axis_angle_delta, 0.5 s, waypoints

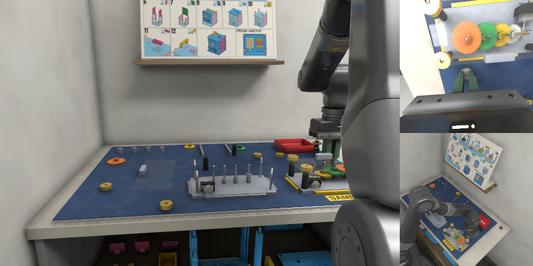R 539 -36 825, 0 0 -100, -34 94 0, 10. Base. Camera -165 143 1074, 94 25 -25, 26 -97 0

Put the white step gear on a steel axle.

position: -0.3 0.3 4.1; rotation: 0.01 0.00 -1.00 1.5; gripper: 0.0
base: 0.0 0.0 0.0
